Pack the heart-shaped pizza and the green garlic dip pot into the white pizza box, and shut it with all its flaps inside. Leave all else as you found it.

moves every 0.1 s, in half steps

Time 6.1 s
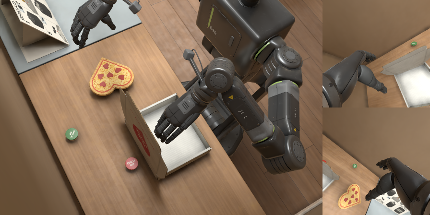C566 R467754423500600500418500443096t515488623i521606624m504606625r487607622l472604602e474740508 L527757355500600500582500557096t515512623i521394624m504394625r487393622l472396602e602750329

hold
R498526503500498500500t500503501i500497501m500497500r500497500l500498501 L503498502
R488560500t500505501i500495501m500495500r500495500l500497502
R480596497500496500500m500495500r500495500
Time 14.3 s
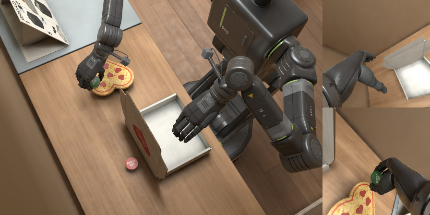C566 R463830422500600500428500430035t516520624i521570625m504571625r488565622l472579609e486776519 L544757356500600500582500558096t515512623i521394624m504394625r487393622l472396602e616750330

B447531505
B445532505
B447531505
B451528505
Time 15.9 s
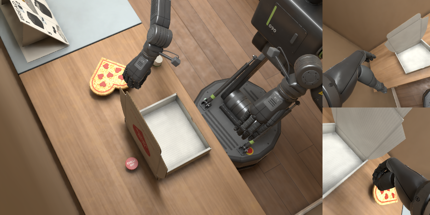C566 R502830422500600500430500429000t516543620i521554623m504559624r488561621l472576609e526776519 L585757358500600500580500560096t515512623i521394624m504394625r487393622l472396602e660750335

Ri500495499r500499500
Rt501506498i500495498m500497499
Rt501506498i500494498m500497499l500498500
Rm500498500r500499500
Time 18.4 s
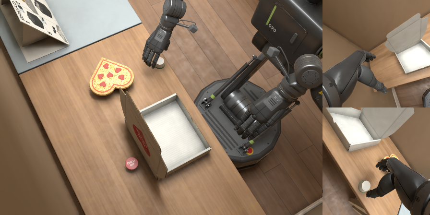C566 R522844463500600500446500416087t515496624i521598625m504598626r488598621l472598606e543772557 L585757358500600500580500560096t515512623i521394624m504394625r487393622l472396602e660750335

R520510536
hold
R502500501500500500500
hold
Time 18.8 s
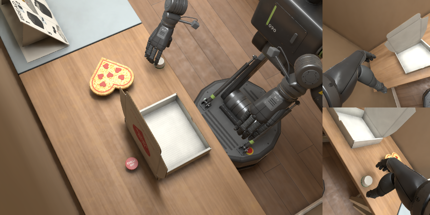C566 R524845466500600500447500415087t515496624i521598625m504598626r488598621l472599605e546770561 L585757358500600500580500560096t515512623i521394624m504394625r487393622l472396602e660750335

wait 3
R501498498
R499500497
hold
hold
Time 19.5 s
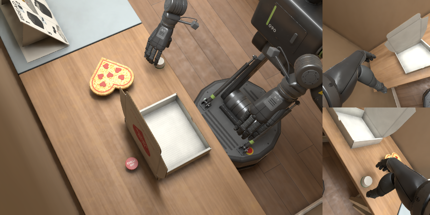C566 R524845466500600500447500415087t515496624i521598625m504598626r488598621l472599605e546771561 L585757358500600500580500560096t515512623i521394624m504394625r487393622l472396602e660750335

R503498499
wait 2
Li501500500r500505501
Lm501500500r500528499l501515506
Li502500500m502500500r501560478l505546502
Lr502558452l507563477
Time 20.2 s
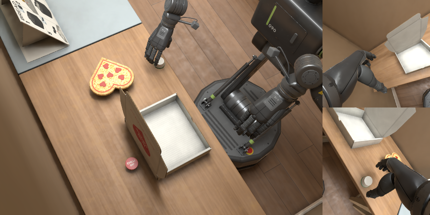C566 R524845466500600500447500415087t515496624i521598625m504598626r488598621l472599605e546771561 L585757358500600500580500560096t515512623i522395624m505394625r486427619l473416609e660750335

Lr504533448l506546454
Lr502507467l503518458
Ll500500480
Lr500500498l501500497
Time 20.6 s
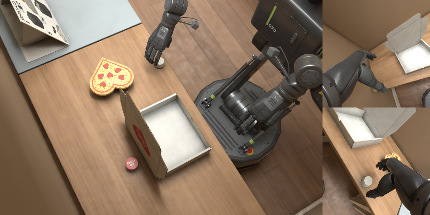C566 R524845466500600500447500415087t515496624i521598625m504598626r488598621l472599605e546771561 L585757358500600500580500560096t515512623i523394624m506394625r490460567l478461562e660750335

R500506500t500506500i500495500m500496500r500494500l500496502 Lr500500499l501500498
R500530500
R502550501t500506500i500495500m500495500r500494500l500496502 Ll500499497
R502556501t500506500i500495500m500495500r500494500l500496502
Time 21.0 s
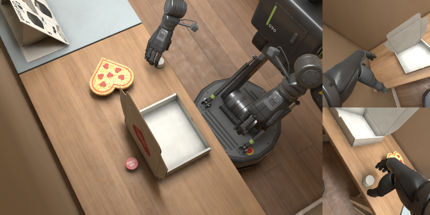C566 R524850466500600500447500415076t516502624i521593625m504594626r488592621l472595607e545772559 L585757358500600500580500560096t515512623i523394624m506394625r490460566l479461560e660750335

R501552498t499506500i500495500m500495500r500494500l500496502
R501548498t499505500i500495500m500495500r500494500l501496501
R503540499t500505500i500495500m500495500r500494500l501496501
R502522501t500505500i500495500m500495500r500495500l500496500
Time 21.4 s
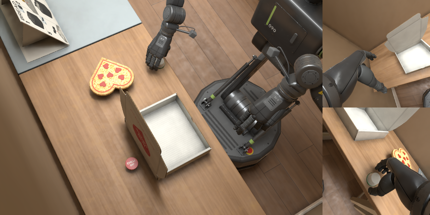C566 R524860466500600500447500415064t515508624i521586625m504588626r488585621l473587610e543776557 L585757358500600500580500560096t515512623i523394624m506394625r490460566l479461559e660750335

Rt500505500i500495500m500495500r500495500l499499499
Rt500505500i500495500m500495500r500495500l499501499
Rt500504500i500495500m500495500r500495500l499503498
Rt500504500i500495500m500495500r500495500l499503498
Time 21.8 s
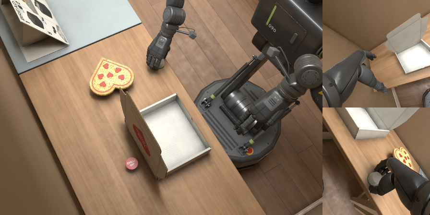C566 R524861466500600500447500415052t515514624i521580625m504581626r488578621l473582611e543777556 L585757358500600500580500560096t515512623i523394624m506394625r490460566l479461559e660750335

Rt500504500i500495500m500495500r500496500l499504498
Rt500504500i500495500m500494500r500496500l499508498
Rt500504500i500495500m500494500r500496500
Rt500504500i500495500m500494500r500496500
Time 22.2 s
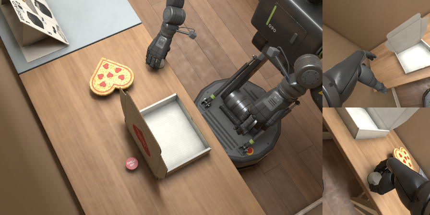C566 R524861466500600500447500415040t515518624i521574625m504574626r488573621l473588610e543777556 L585757358500600500580500560096t515512623i523394624m506394625r490460566l479461559e660750335

Rt500504500i500495500m500494500r500496500
Rt500502500i500499500m500499500r500495500
Rt501511498i500496499m500498499
Rt501519496i500492498m500496498
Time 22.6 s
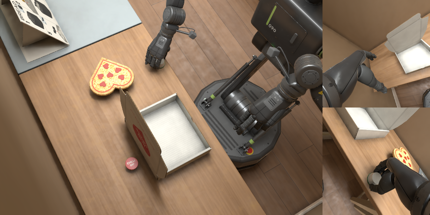C566 R524861466500600500447500415038t515519624i521572626m504572626r488568621l472590609e543777556 L585757358500600500580500560096t515512623i523394624m506394625r490460566l479461559e660750335

Rt502522495i500489498m500494498l500499500
R501496498t501521495i500487497m500492498 Lt500498500i501505501m500502500
R501474498r500499500 L493510503503500507500t500495501i501507501m500505500e507502500
R501446498t501518496l500499500 L482522506507502511500i500506501e518506497
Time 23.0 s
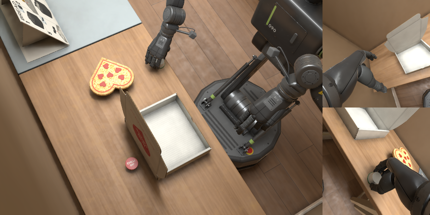C566 R524860466500600500447500415035t515521624i522572625m504572626r488567621l472589609e544776557 L584757359499600501580501560096t515510623i524399625m506396625r490460566l479461559e660750335

R503424488494506494500t501514497i499491498m501493498 L473536509512502519500t500495501m500505500e525520494
R505416473488512485500l500498500 L469544512514504523500t500496501i500501500m500501500e523534493
R509432451479522473500 L463554515517504529500t500489502i500505501m500505501r500500498l500500499
R513458437473528464500 L456560515520504532500t500499500i500499500m500501500r499500500l501500500
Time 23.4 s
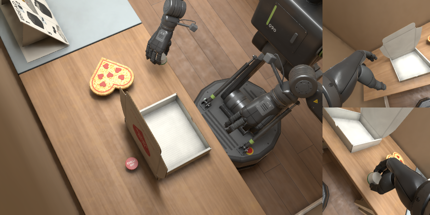C566 R525845461509599492440499420036t515521624i521572625m504572626r488566621l472587609e544772558 L577766361484598510581507558086t515503625i524403626m506400625r490460565l479461559e665756334

R513474426470532458500 L452564517524504534500t500494501i500502500m500504500r500500499l500500499
R513478426469530455500t501516497l500499500e477512469 L452562520524506534500t500504499i500498499m500500499r500500501l500500501
R512474427469530455500 L454562521524508534500
R513474430472530454500l500499500 L457560520524508534500
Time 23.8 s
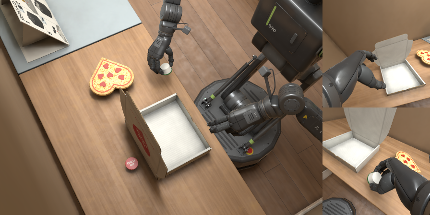C566 R528840445533588467425504434036t515521624i521572625m504572626r488566621l472586609e540775553 L566778366464590526581516557084t515502625i524403625m506403625r490460566l479461560e669770333

R514472431474530451500l500499500 L460558522527508533500
R513474433477528450500 L463556522527508533500
R510472435477526450500t501518496i499489498l500499500 L466556521528510531500t500501500e520558513
R511472436478524449500t501516497i499490498l500499500 L466556521528510531500e515558514
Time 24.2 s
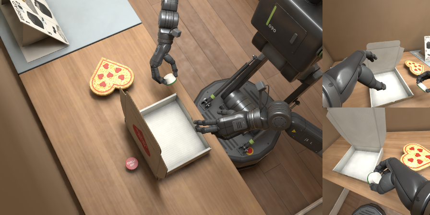C566 R531834431551566445417521448036t515521624i521572625m504572626r488566621l472585609e536779546 L558790371448573544580523555087t515504624i524402625m506402625r490460566l479461560e673782335

R510470438479524447500t501515497i500491498 L468554520529512530500
R510472438482522446500l500499500 L470554521530512528500
R507470439484520446500l500499500 L473552521530514528500
R509472440485520444500 L475552522530516528500
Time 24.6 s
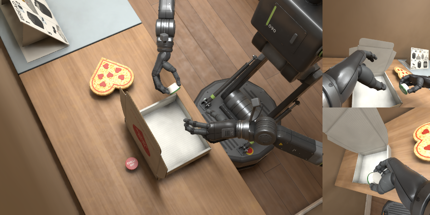C566 R533827417561536429422545456036t515521624i521571625m504572626r488566621l472583609e533783539 L551800376441552562580527553087t515505625i524402625m506402625r490460566l479461560e674793338

R508472441486518442500t501518496i499490498m500493498l500499500 L478552520528516527500
R508472441488516443500t501520495i499488497m500492497l500499500 L479550518529514525500
R506472445490514444500t501515497i499491498m500494498 L484544514526514523500
R508474449492514445500t501517496i499490498m500493498l500499500 L486538510522514521500
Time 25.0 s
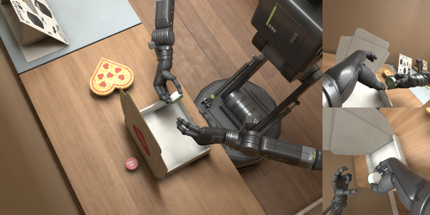C566 R535821405560505421440569459036t515521624i521571625m504572625r488566621l472582609e532789530 L547809380441528576581531550087t515505625i524402625m506402625r490460566l479461560e669793338

R508478458492510453500t502519496i499489498l500499500 L492530509518512516500
R507482466494508464500t502518496l500499500 L496526510516510512500
R504488482497504479500t501514497i500491498m501494498l500499500 L500514507509506508500
hold
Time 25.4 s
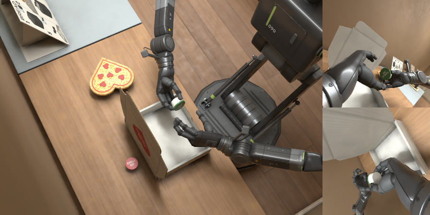C566 R535817398555486417459581459036t515521624i521572626m504572626r488566621l472581609e532793525 L546815382445514582581533548087t515505625i524402625m506402625r490460566l479461560e662792339

Rl500499500
Rl500499500
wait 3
L502496501
hold
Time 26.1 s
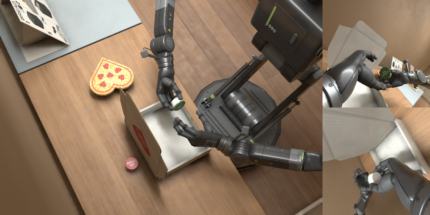C566 R535817398554486417459581459036t515521624i521571625m504572625r488566621l472580609e532794525 L546815382445514582581533548087t515505625i524402625m506402625r490460566l479461560e662792339

hold
R501498503 L502496501
hold
hold
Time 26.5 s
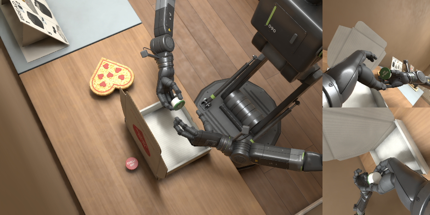C566 R535817398555486417459581459036t515521624i521571625m504572625r488566621l472580609e532794525 L546814382445514582581533548087t515505625i524402625m506402625r490460566l479461560e662792339

L491500518496502507500t500496500i500505500m500505500
L481504535490504515500i500506500m500506500
L473506547490504515500t500496499i500506500m500506500
R502498501 L473506544491502511500t500496499i500506500m501505500
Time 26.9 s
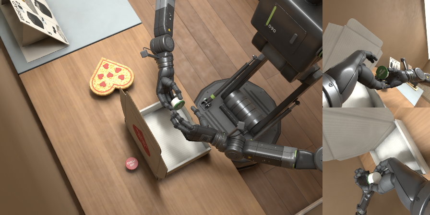C566 R535817398554486417459581459036t515521624i521571625m504572625r488566621l472580609e532794525 L541815389446514583579542544076t515500624i524409625m506408625r490460566l479461560e657796341

L474504542t500495500i500506500m501505500
L476504539t500493500i500506500m500505500
L487502525t500493500i500506500m500505500
Lt500494500i500506500m500505500
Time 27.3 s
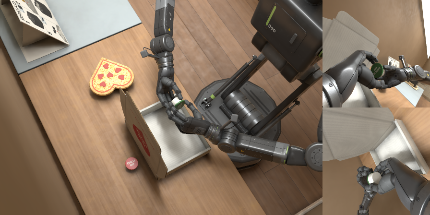C566 R535817398555486417459581459036t515521624i521571625m504572625r488566621l472580609e532794525 L537816395446515583579544543062t515492624i524417625m506415625r490460566l479461560e652801344

Lt500494500i500505500m500505500
L503498499t500494500i500505500m500505500
Li500505500m500505500
Lt500496500i500505500m500505500
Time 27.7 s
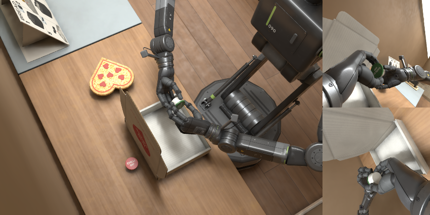C566 R535817398555486417459581459036t515521624i521571625m504572625r488566621l472580609e532794525 L537816395446515583579544544049t515486624i524423625m506421625r490460566l479461560e653801344

Lt500496500i500505500m500505500
Lt500496500i500505500m500504500
Lt500496500i500504500m500504500
Lt500501500i500504500m500504500
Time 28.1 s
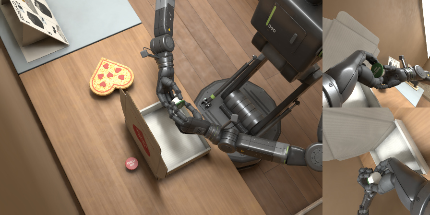C566 R535817398554486417459581459036t515521624i521571625m504572625r488566621l472580609e532794525 L537816395446515583579544544041t515483624i524427625m506426625r490460566l479461560e653801344

Li500499500m500504500
Lm500504500
L502498501t500499500i500501500m500499500
Lt501491499i500505499m500503499r500500499l500500499
Lt501483498i499509499m500507498r500500497l501500497
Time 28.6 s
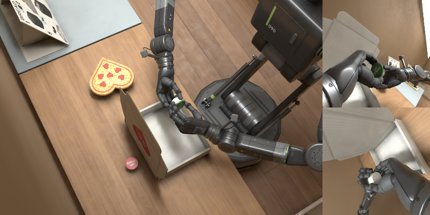C566 R535817398555486417459581459036t515521624i521571625m504572625r488566621l472580609e532794525 L537816395446515583579544544039t515482624i524428625m506428625r490460565l478461559e653801344

Rt500508499i500496499m500497499 Lt502478496i499511498m500510497
Rt501500500i500499500m500499500 Lt501480496r500500497l501499497
Rt500499500i500501500m500501500r500501500l500501500 Lt501479496i499513497m499511497r500500497l501500497
Rt500499500i500502500m500502500r500502500l500502500 Ll500500498
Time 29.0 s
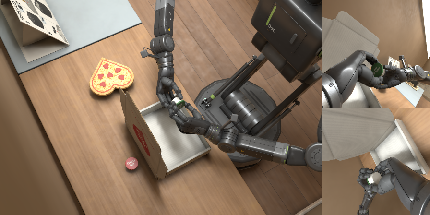C566 R535817398554486417459581459039t515519624i521573626m504573626r488566621l472580609e532794525 L537816395446515583579544544036t515481624i524429625m506429625r490460561l479460555e653801344

Rt500498500i500502500m500502500r500503500l500503500 Lr500500497l500500498
Rt500497500i500503500m500503500r500504500l500504500 Li498512497l500500498
Rt500492500i500508500m500508500r500512500l500508500 Lr500499497l500499498
Rt500488500i500513500m500513500r500514501l500510498
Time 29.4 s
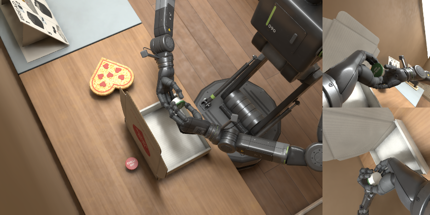C566 R535817398555486417459581459051t515514624i521579626m504580626r488575621l472589609e532794525 L537817395446515583579544544036t514481624i524430625m506430625r490459558l479460553e653801344

Rt500488500i500513500m500512500r500515501l500509498
Rr500512500 Lr499499499l500499498
Rl500502499
Rl500499500
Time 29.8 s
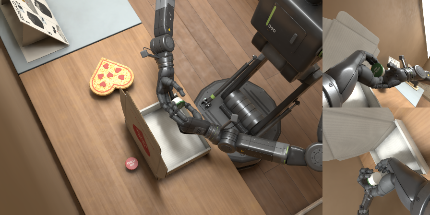C566 R535817398555486417459581459070t515504624i521589626m504589626r488590622l473592608e532794525 L537817395446515583579544544036t514481624i524430625m506430625r490458557l478459551e653801344

Lr500499499
hold
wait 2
R494500513
R479504534
